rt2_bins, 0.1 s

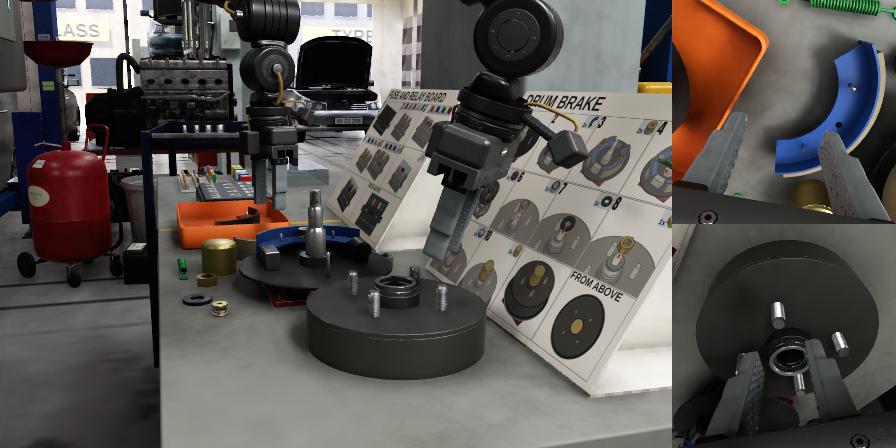R 573 -252 119, -22 22 -95, -72 -70 0, 32. L 478 212 88, 0 0 -100, 31 -95 0, 54. Camera 290 -846 274, 27 94 -21, 96 -27 0

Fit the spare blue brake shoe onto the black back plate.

0 128 128 128 128 128 128 181 130 117 129 128 128 113 129
